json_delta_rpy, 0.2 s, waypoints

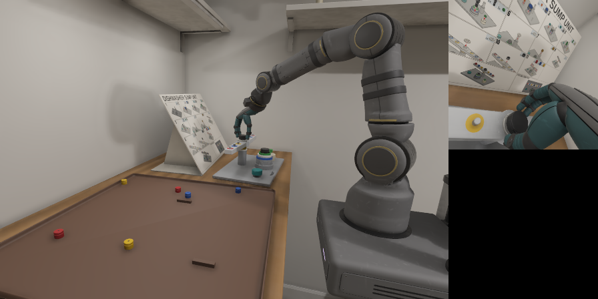R 438 -262 125, -1 1 -100, 75 -67 -1, 38, tips 12 14 104, 20 65 106, 5 65 106. Base. Camera 265 622 283, 26 -94 -23, -96 -27 3

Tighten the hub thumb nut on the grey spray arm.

{"arm": {"position": {"x": 0.9, "y": -1.6, "z": 0.9}, "rotation": {"roll": -0.2, "pitch": -0.5, "yaw": 23.0}, "grip": 0.48, "thumb": {"thumb_x": 0.2, "thumb_y": -0.5, "thumb_z": 0.0}, "index": {"index_x": 0.1, "index_y": -0.7, "index_z": 0.0}, "middle": {"middle_x": 0.0, "middle_y": 0.5, "middle_z": 0.0}}}
